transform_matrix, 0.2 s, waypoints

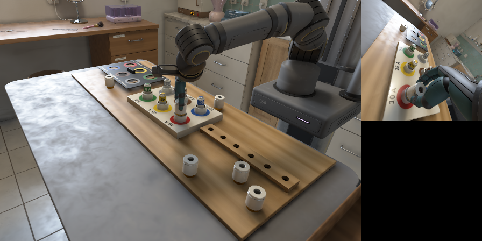R 540 -75 87, 1 0 -100, -58 -82 0, 27, tips 12 18 104, 21 57 105, 6 58 105. Base. Camera 938 408 408, -55 -66 -52, -78 62 4
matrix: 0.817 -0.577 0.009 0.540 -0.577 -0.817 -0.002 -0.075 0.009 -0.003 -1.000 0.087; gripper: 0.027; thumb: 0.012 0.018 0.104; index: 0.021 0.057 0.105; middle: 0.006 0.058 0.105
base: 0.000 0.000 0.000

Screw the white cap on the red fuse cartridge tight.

matrix: 0.739 -0.674 0.003 0.539 -0.674 -0.739 0.002 -0.074 0.001 -0.003 -1.000 0.086; gripper: 0.028; thumb: 0.014 0.017 0.104; index: 0.021 0.058 0.105; middle: 0.006 0.059 0.105
